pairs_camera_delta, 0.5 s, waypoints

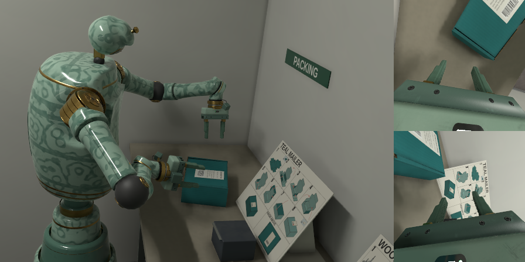R 5 159 1645, 90 16 42, 30 -91 -29, 60. L 75 20 2038, -3 99 12, -95 1 -31, 60. Base. Camera 869, 10 -93 -34

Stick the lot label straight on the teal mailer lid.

R: position x=-2 y=+0 z=+0 | L: position x=+0 y=+2 z=+1 rotation rx=-0.1 ry=+0.1 rz=+0.1 | base forward=+0 left=+0 turn_left=+0.0
